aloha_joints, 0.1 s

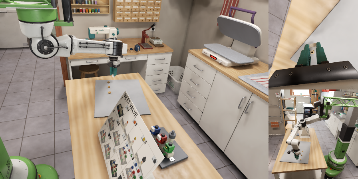R joints -15 78 -104 57 -92 72 30, 733 436 75, 0 0 -100, 69 -72 0, 21. Torso joints 566. Base. Camera 466 -865 769, 28 80 -53, 96 -29 7
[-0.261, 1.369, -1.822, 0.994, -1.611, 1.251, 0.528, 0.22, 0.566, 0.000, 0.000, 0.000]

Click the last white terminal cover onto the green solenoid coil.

[-0.154, 1.427, -1.822, 1.150, -1.602, 1.287, 0.590, 0.00, 0.566, 0.000, 0.000, 0.000]
